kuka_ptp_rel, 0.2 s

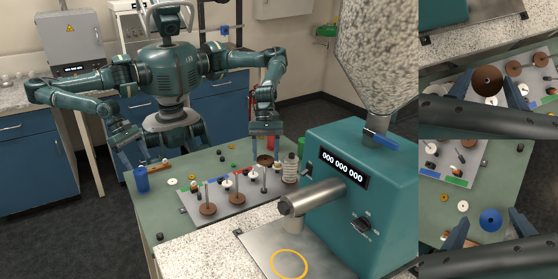R joints 118 81 -124 132 -104 53 24, 411 -266 132, 44 26 -86, 51 -86 0, 74. L joints 100 30 -106 77 -89 53 20, 639 117 158, 43 -24 -87, -49 -87 0, 58. Torso joints 410. Base. Camera 1327 -368 709, -80 33 -50, 41 91 -5

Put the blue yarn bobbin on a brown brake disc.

R: PTP_REL {A1 -3.33, A2 0.34, A3 1.78, A4 -0.09, A5 -1.72, A6 -0.51, A7 0.48}
L: PTP_REL {A1 0.01, A2 0.04, A3 -0.05, A4 0.13, A5 -0.10, A6 -0.06, A7 0.11}
L: GRIP(47.9)
